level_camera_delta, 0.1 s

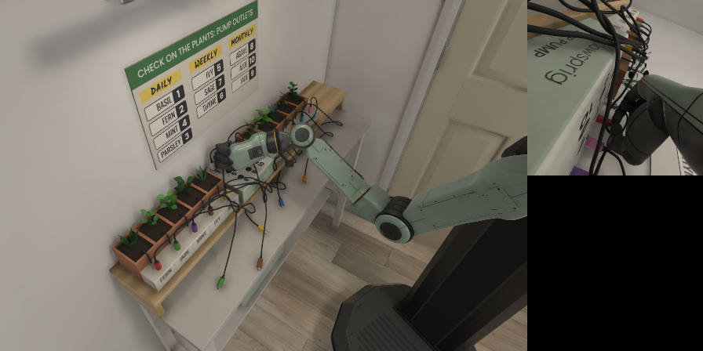R -134 699 774, -78 30 55, -58 -4 -81, 0, tips 21 46 129, 25 65 132, 8 53 78, -14 50 71. Base. Camera 884, 0 72 70, 100 0 0

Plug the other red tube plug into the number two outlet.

R499509500499500499500t504519488i504480486m500500498r500501498 B500500500
